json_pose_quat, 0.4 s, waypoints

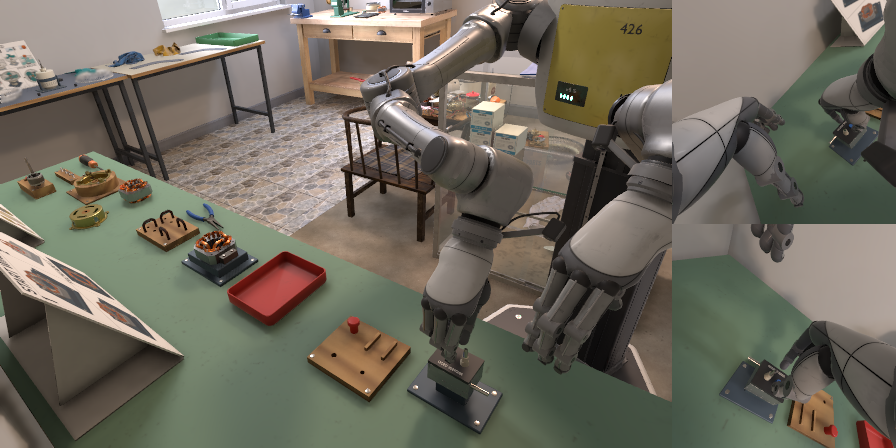R 652 171 108, 1 0 -100, 95 31 1, 12, tips 15 30 135, 16 70 136, 7 47 80, -11 43 71. L 608 292 227, 0 0 -100, -100 0 0, 104, tips 9 10 133, 25 -112 135, 6 -113 135, -11 -113 131. Camera 985 457 587, -41 -74 -53, -84 53 -8
{"right": {"position": [0.652, 0.171, 0.108], "rotation": [0.004, 0.587, 0.809, 0.004], "gripper": 0.012, "thumb": [0.015, 0.030, 0.135], "index": [0.016, 0.070, 0.136], "middle": [0.007, 0.047, 0.080], "ring": [-0.011, 0.043, 0.071]}, "left": {"position": [0.608, 0.292, 0.227], "rotation": [0.001, 0.707, -0.707, 0.000], "gripper": 0.104, "thumb": [0.009, 0.010, 0.133], "index": [0.025, -0.112, 0.135], "middle": [0.006, -0.113, 0.135], "ring": [-0.011, -0.113, 0.131]}}

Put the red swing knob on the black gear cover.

{"right": {"position": [0.652, 0.171, 0.119], "gripper": 0.013, "thumb": [0.015, 0.028, 0.134], "index": [0.016, 0.073, 0.135], "middle": [0.006, 0.047, 0.081], "ring": [-0.011, 0.043, 0.072]}}
